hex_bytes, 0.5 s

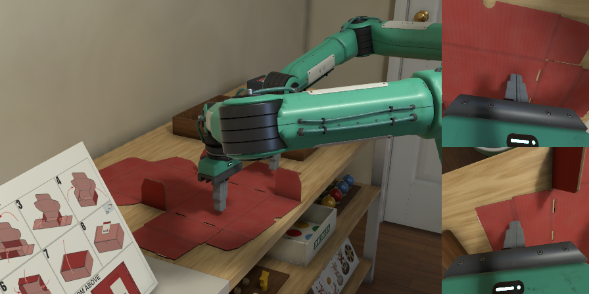R 150 624 1551, -4 100 -3, -56 -5 -83, 0. L 10 634 1327, 1 100 1, -56 1 -83, 0. Base. Camera 664, 1 35 94, 100 -2 0

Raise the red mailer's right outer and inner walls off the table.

6FE36F83B8A48057FEFFE6877477EC800800800F45800800800
